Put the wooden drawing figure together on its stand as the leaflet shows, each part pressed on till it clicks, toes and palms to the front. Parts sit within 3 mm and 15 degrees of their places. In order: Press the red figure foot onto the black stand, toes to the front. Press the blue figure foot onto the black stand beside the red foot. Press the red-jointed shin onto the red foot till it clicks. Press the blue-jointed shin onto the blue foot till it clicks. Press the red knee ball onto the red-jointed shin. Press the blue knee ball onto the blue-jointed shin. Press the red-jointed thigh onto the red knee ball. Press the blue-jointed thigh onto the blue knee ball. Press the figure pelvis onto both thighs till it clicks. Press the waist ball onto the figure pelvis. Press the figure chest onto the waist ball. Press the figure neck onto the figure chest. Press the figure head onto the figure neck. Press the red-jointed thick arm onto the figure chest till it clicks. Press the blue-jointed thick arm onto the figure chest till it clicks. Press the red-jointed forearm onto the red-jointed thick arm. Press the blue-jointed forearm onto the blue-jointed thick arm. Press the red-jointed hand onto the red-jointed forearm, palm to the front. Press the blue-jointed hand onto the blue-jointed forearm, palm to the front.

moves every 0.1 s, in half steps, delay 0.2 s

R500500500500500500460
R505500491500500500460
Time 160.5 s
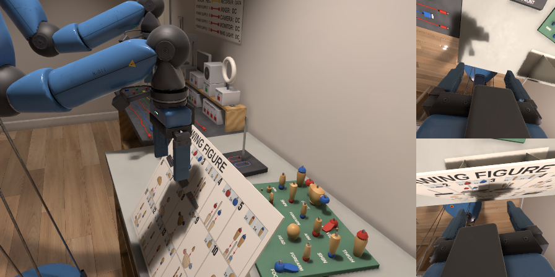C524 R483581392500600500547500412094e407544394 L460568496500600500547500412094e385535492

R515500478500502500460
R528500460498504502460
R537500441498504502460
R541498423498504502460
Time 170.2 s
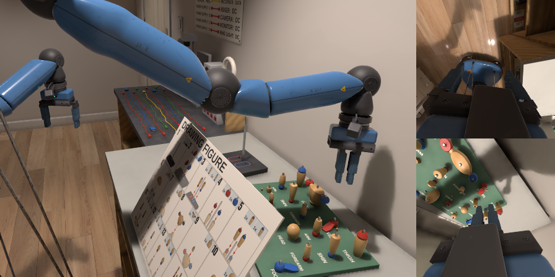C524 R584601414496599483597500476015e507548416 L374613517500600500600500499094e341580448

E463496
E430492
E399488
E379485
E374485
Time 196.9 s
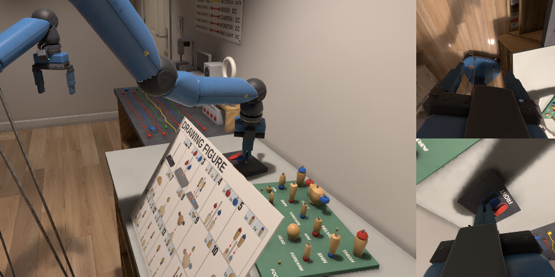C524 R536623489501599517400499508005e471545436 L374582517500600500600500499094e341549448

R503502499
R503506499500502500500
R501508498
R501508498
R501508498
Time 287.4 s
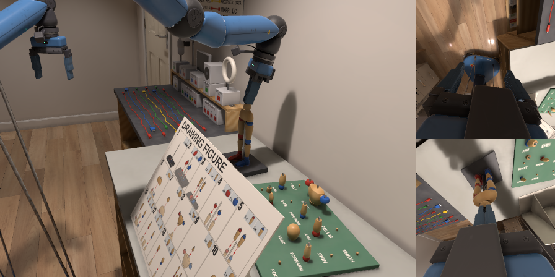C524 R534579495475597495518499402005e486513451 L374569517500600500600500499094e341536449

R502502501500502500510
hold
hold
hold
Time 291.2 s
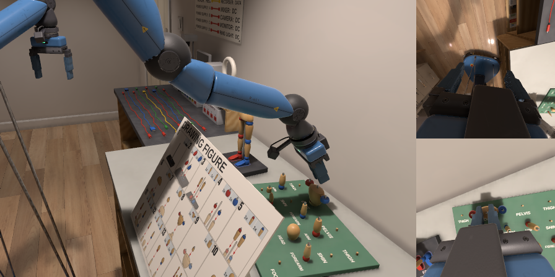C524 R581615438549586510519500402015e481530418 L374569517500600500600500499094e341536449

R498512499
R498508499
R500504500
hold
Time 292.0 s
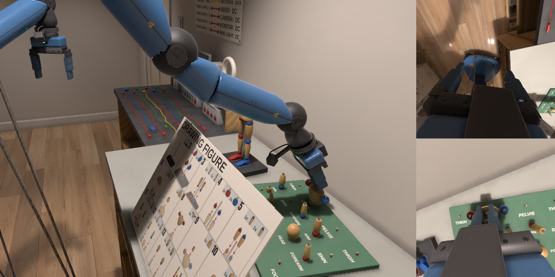C524 R581618438549587510519500402015e484528418 L374569517500600500600500499094e341536449

hold
hold
hold
hold
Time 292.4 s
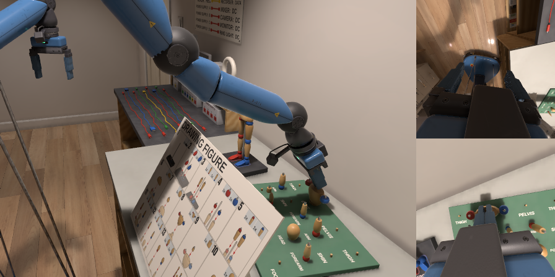C524 R581618438549587510519500402004e484528419 L374569517500600500600500499094e341536449

hold
R500484500
R497464501
R493440508
R485424516501498498500
R473416530501494498500
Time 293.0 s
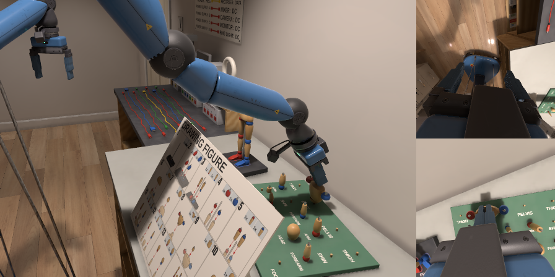C524 R581613438548587510519500402005e478532418 L374569517500600500600500499094e341536449

R463418545500492500500
R454424557500492500500
R450430562500492500500
R449434564500492500500
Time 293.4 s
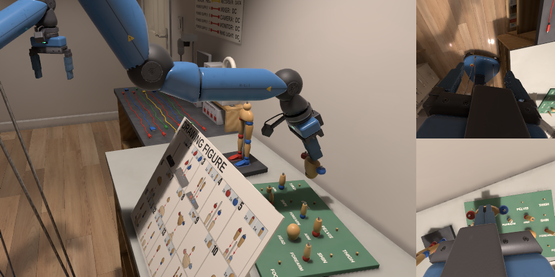C524 R574595446549587512524500403005e467538419 L374569517500600500600500499094e341536449

R448434566500490500500
R448432566499490502500
R449432564499492502500
R449432564500492500500
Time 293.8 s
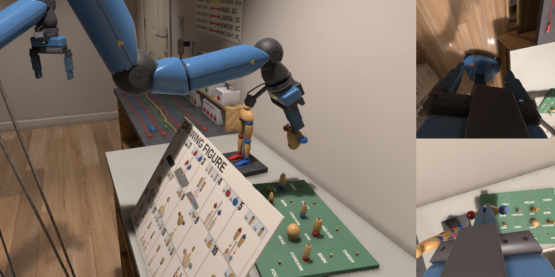C524 R563580460548586515530500405005e461540421 L374569517500600500600500499094e341536449

R448434566502490501500
R448434566502490501500
R448438567500492500500
R448454572500492500500
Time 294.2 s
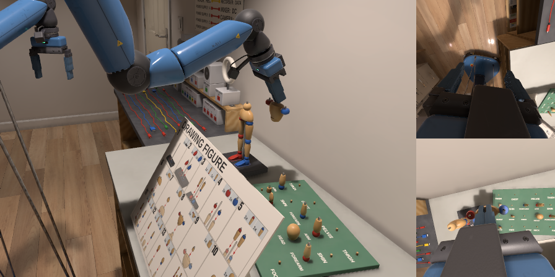C524 R551565474547587518536500407005e458540425 L374569517500600500600500499094e341536449

R449474575500492500500
R460496564
R471510551
R483514532
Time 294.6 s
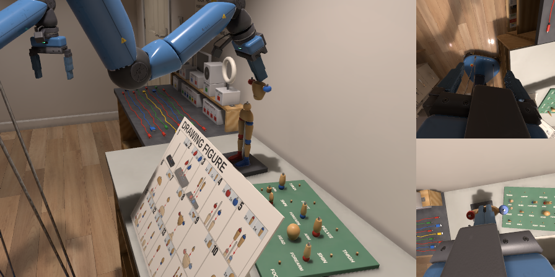C524 R540556489546587521541500409005e457539431 L374569517500600500600500499094e341536449

R490512520
R496508511
R498504506500498500500
hold
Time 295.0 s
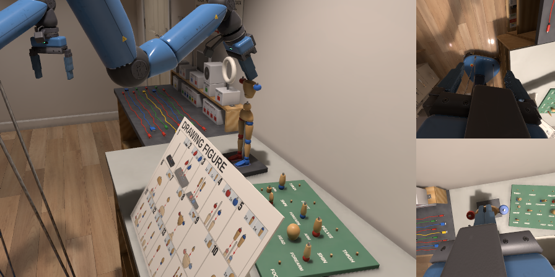C524 R536559496546587521541500409005e456539433 L374569517500600500600500499094e341536449

hold
hold
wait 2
R498502499
R498506499499502502500
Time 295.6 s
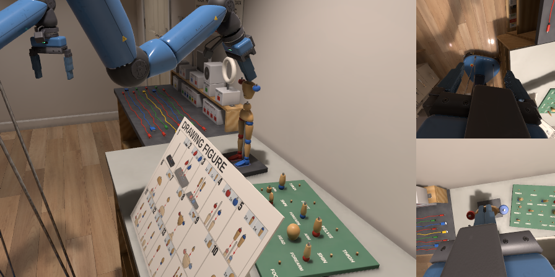C524 R536560496545587521542500409005e456539433 L374569517500600500600500499094e341536449

R498510499499504502500
R500508500
R499508497
R499508497
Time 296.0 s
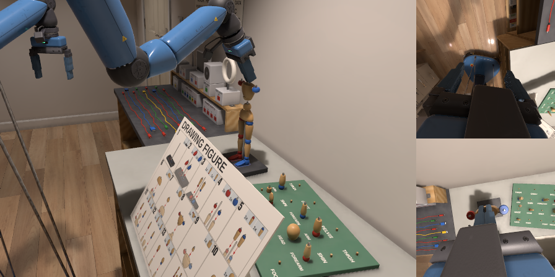C524 R536561496545587520540500409005e456539433 L374569517500600500600500499094e341536449

R500510500
R500508500
R500508500
R500508500
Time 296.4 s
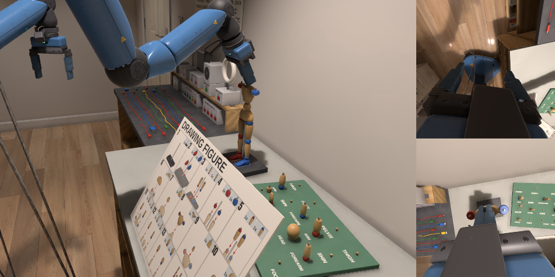C524 R536564496545587520540500408005e455540432 L374569517500600500600500499094e341536449

R498510499
R498512499
R498516499
R498518499
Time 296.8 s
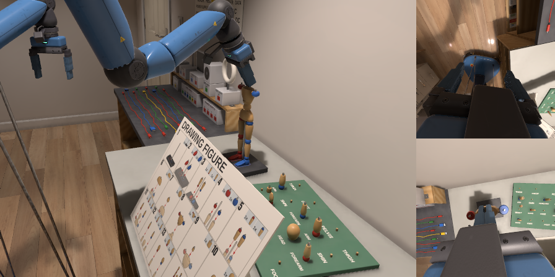C524 R536564496546586520540500408005e455540432 L374569517500600500600500499094e341536449

R502500501500500500500
R500502500499500502500
hold
hold
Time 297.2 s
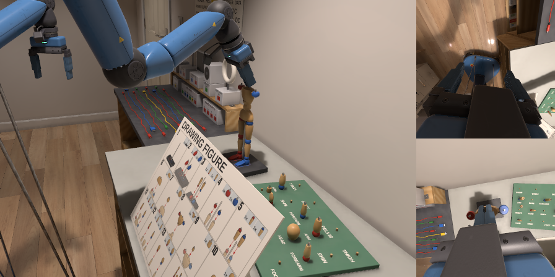C524 R536564496546586520540500408005e455540432 L374569517500600500600500499094e341536449

hold
hold
R498498499499500502500
R498496499499500502510
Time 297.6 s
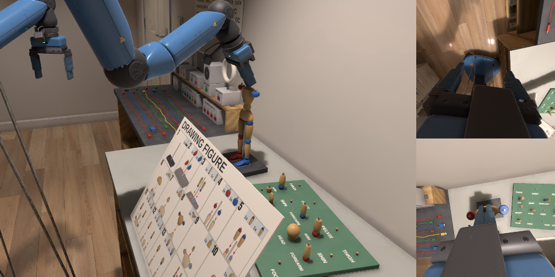C524 R536564496546586520540500408005e455540432 L374569517500600500600500499094e341536449

hold
hold
hold
hold
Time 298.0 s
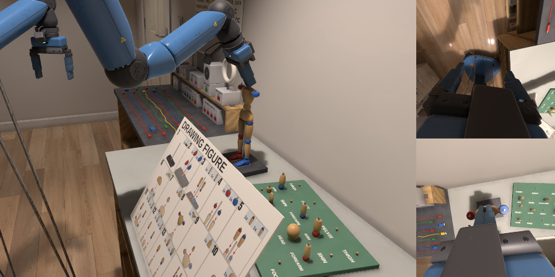C524 R536564496545587520540500408005e455540432 L374569517500600500600500499094e341536449

hold
R500496500
R500484500
R504472495
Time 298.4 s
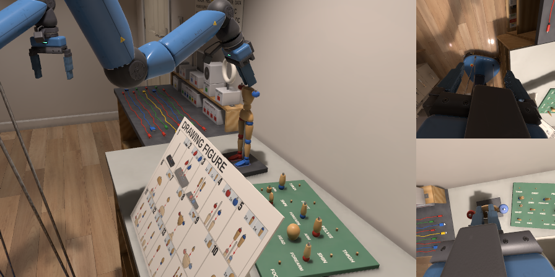C524 R536564496545587520540500408015e455540432 L374569517500600500600500499094e341536449

R513468473
R524470445
R532492424499494502500
R534516419499488504500
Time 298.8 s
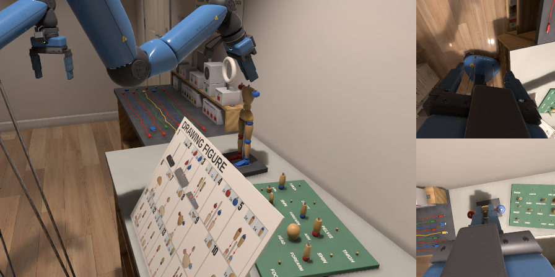C524 R538558492545587520540500408015e457539431 L374569517500600500600500499094e341536449

R528548429498480506500
R518574445495474507500
R511586455494470509500
R507590460493468508500
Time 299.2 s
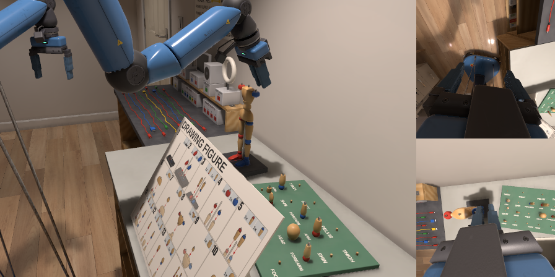C524 R544564476540589524551500414015e457541423 L374569517500600500600500499094e341536449

R507592462493468508500
R507592462493468508500
R507590462493468508500
R507590460491468505500
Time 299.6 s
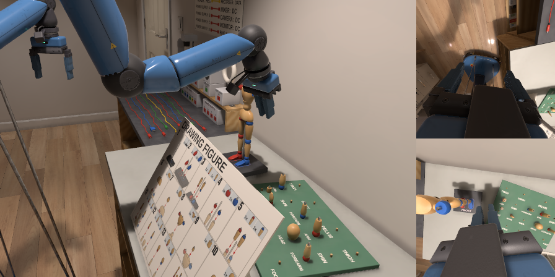C524 R546585467527592528570500429015e458542420 L374569517500600500600500499094e341536449

R509590461491468505500
R508588462491468505500
R508578464492470503500
R504568467492474503500
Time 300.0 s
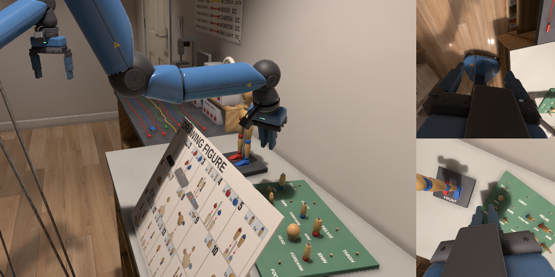C524 R548605459516595527586501448015e464539419 L374569517500600500600500499094e341536449

R503552475493482502500
R502536484496488500500
R503522488497492501500
R501514492497494501500
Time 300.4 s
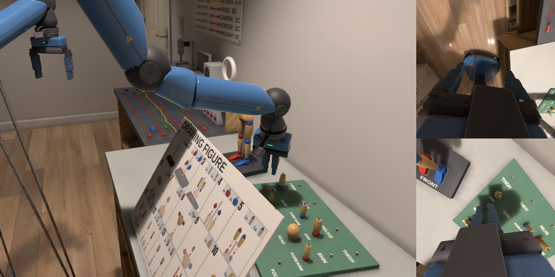C524 R549619453509596525593500464015e471536419 L374569517500600500600500499094e341536449

R500508496498496499500
R499506497
hold
R501500498500500500500
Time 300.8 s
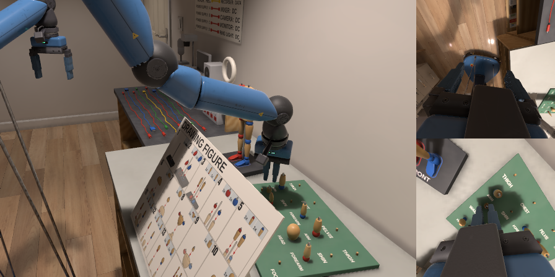C524 R549622451508597524595500468015e473535419 L374569517500600500600500499094e341536449

hold
hold
hold
R502512501
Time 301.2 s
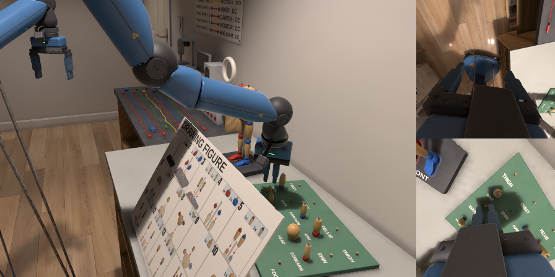C524 R549623451508597524595500468015e473535419 L374569517500600500600500499094e341536449

R502526501
R502528501501500498500
R500522500
R500514500
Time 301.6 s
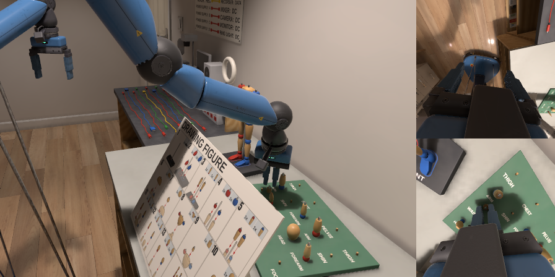C524 R550627451508597524595500468015e476533420 L374569517500600500600500499094e341536449

R500508500
hold
hold
R498500499500500500486
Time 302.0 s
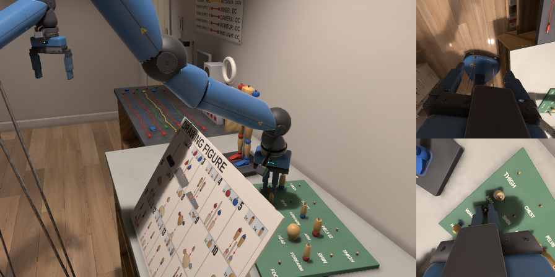C524 R550629451509597524595500468015e478532420 L374569517500600500600500499094e341536449

hold
hold
R500500500
hold
hold
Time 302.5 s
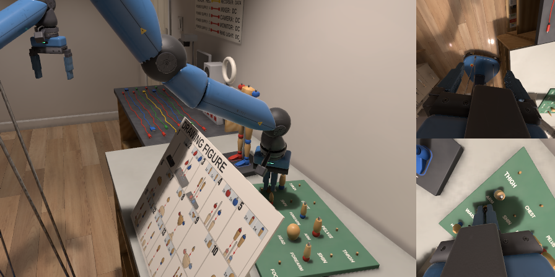C524 R550630451509597524595500468005e478532420 L374569517500600500600500499094e341536449

hold
hold
R500484500
R500466500
R500446500
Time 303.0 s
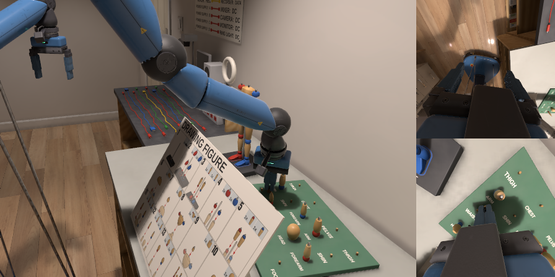C524 R550628451508597524595500468005e477533420 L374569517500600500600500499094e341536449

R500432500
R500436500
R500448500
R500464500
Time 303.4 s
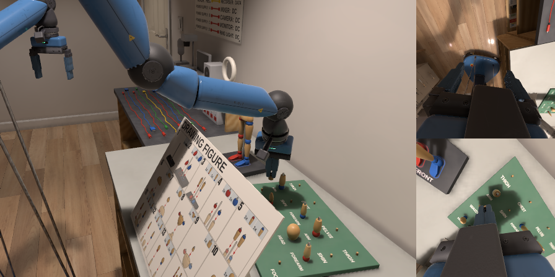C524 R550615451509597524595499468005e470537418 L374569517500600500600500499094e341536449

R500478500
R500486500
R500490500
hold
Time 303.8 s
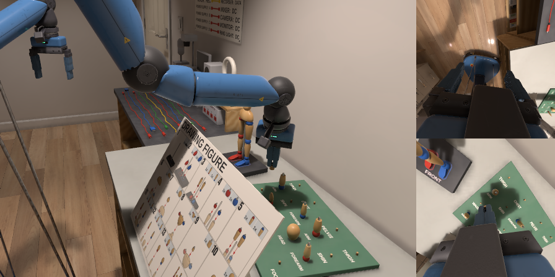C524 R550609451509597524595500468005e468538418 L374569517500600500600500499094e341536449

hold
hold
B498499500
B492497500
B483493500
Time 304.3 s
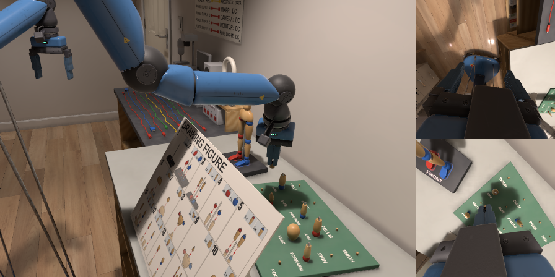C524 R550609451509597524595500468005e468538417 L374569517500600500600500499094e341536448

R502500494502500501500 B474489500
B466485500
B460483500
B456481500
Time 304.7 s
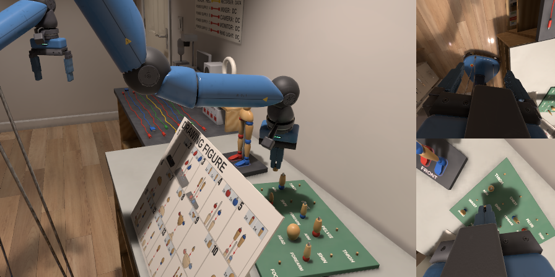C524 R553609443509597524595500468005e473538407 L377570509500600499600500499094e345536438

B453480501
R499498502 B452480501
B453481500
B456481500
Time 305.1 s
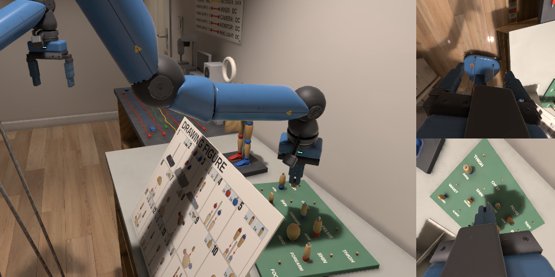C524 R561609422508597525595500468005e481537386 L386569488500600500600500499094e354536417

B459482500
B464485500
B471488500
B479491500
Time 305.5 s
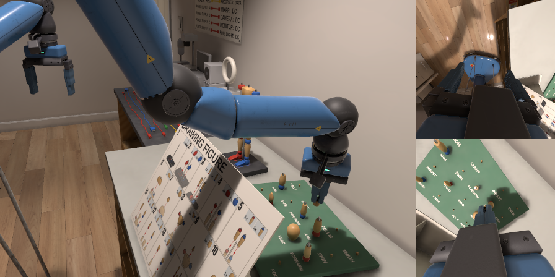C524 R569609403508597525595500468005e489537368 L394569468500600500600500499094e361536398

B487494500
hold
hold
hold
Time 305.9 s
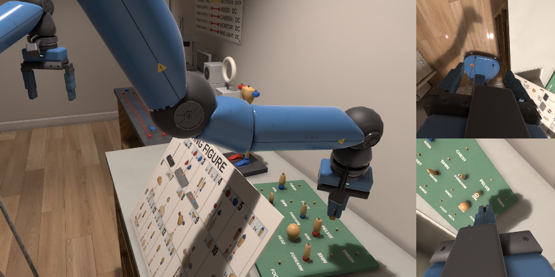C524 R573609394508596525595500468005e492537361 L398569459500600500600500499094e364536392

hold
hold
hold
R496492509500498500500 B500500500
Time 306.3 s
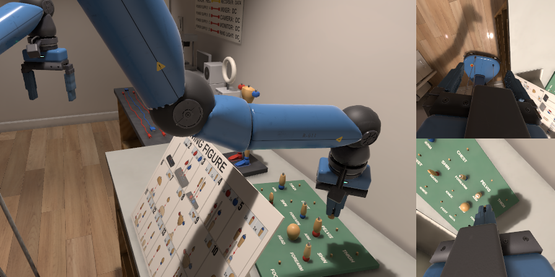C524 R572609396508597524595500468005e491537362 L397570461500600500600500499094e364536392

R490482526500496500500
R481468548500494500500
R476458566500490500500
R472452575500488500500
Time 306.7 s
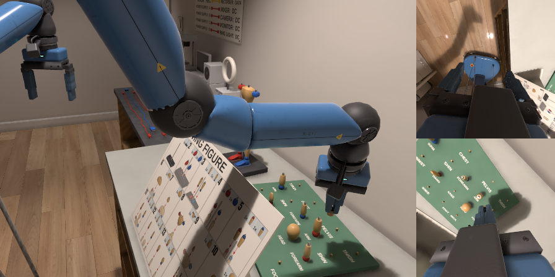C524 R571606399508597525595500470005e490538363 L397569460500600500600500499094e364536392

R471446579502488501500
R470444581501486503500
R469444583499486502500
R469446583500488500500
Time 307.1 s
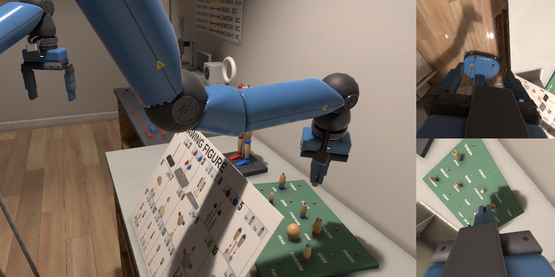C524 R565595416506597525598500479005e489537369 L397569461500600500600500499094e364536392

R469444584502486501500
R469444584502486501500
R469444583500488500500
R469446583500488500500
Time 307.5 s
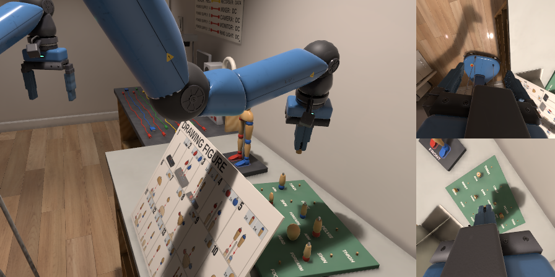C524 R558583435503597526599500489005e490535377 L397569461500600500600500499094e364536392

R469444583502486501500
R469444583502486501500
R469444583500488500500
R469444583500488500500
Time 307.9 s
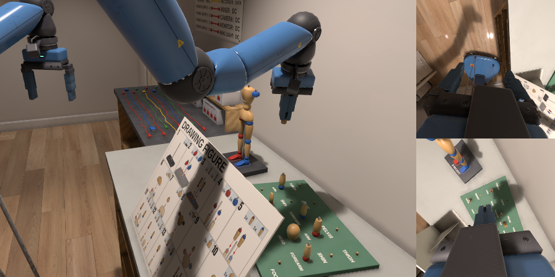C524 R551570453500596526600500499005e492529388 L397569461500600500600500499094e364536392

R469444583500486500500
R471446579500486500500
R473450573502488501500
R477460558502492501500
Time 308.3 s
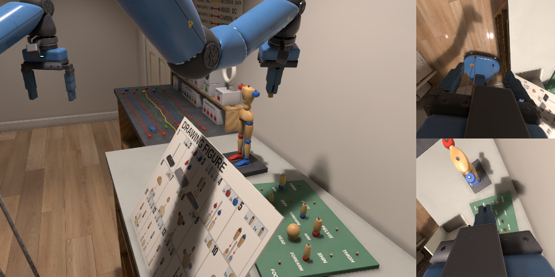C524 R544558472498597526600500509005e495521400 L397569461500600500600500499094e364536392

R483470543500494500500
R489480528500496500500
R495486517502496501500
R496490509
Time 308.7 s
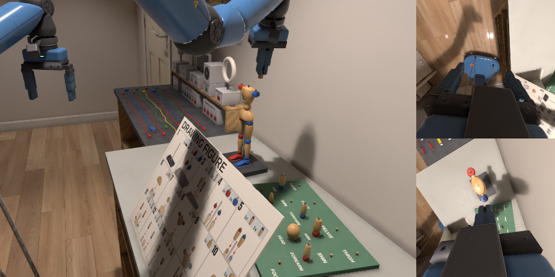C524 R540550484496597525599500516005e495514408 L397569461500600500600500499094e364536392

R498494506
hold
hold
hold
